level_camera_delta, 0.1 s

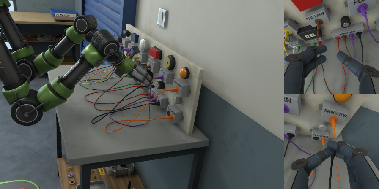R 60 390 1024, 82 57 4, 32 -40 -86, 0, tips 0 -3 141, 12 0 144, -12 13 147. L -43 382 1203, 65 62 44, 24 39 -89, 20, tips 0 19 145, 12 -18 147, -12 -18 146. Base. Camera 580, 4 39 92, 100 -9 0

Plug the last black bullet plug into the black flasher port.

R510529523500487500500t500511494i500493497m500485494 L438499578502479499501t500500500i500500500m500500500 B500500500
